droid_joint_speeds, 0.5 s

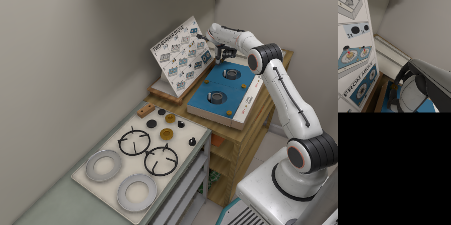R joints 18 57 51 -55 66 57, 804 -348 72, 1 0 -100, 25 -97 0, 7, tips 25 46 154, 25 84 156, 9 64 89, -15 61 79, -31 60 72. Torso joints 494. Base. Camera -77 595 942, 60 -36 -71, -58 -81 -8

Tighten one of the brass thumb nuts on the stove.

[0.04, -0.10, 0.16, 0.12, -0.25, -0.14, 0.93, -0.004, -0.027, 0.009, -0.004, 0.027, 0.012, 0.000, 0.000, 0.000, 0.000, 0.000, 0.000, 0.000, 0.000, 0.000, 0.000, 0.000, 0.000, 0.000]
